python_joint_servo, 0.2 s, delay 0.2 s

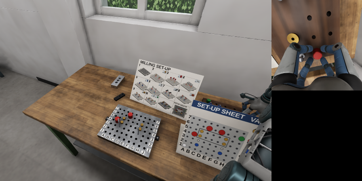R joints 24 -3 55 50 -2 71 37, 719 -257 910, 8 -2 -100, 56 -83 6, 42, tips 0 -30 157, 30 0 157, 0 31 157, -30 0 157. Torso joints 575. Base. Head 24 43. Camera 16 197 1553, 67 30 -68, 41 -91 0
arm.servo_j([0.422, -0.053, 0.958, 0.867, -0.038, 1.238, 0.640])
arm.gripper.move(0.042)
arm.move_thumb(0.000, -0.030, 0.157)
arm.move_index(0.030, 0.000, 0.157)
arm.move_middle(0.000, 0.031, 0.157)
arm.move_ring(-0.030, 0.000, 0.157)
torso.move(0.575)
base.move(0.000, 0.000, 0.000)
head.move(0.420, 0.750)

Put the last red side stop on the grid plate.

arm.servo_j([0.419, -0.051, 0.973, 0.840, -0.039, 1.250, 0.642])
arm.gripper.move(0.036)
arm.move_thumb(0.000, -0.027, 0.157)
arm.move_index(0.026, 0.000, 0.157)
arm.move_middle(0.000, 0.026, 0.157)
arm.move_ring(-0.025, 0.000, 0.157)
base.move(0.000, 0.000, 0.001)
head.move(0.418, 0.750)
